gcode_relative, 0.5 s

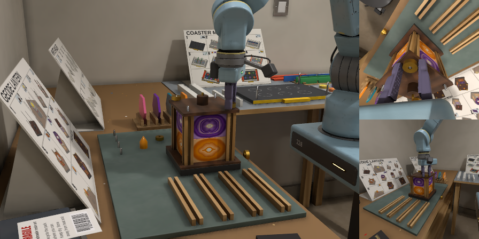R 465 85 179, 0 0 -100, 56 83 0, 30. Base. Camera 806 905 406, -25 -92 -29, -97 26 0

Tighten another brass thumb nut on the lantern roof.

G91 G1 X-15.3 Y-0.1 Z0.2 A0.0 B0.0 C61.9 S29.5
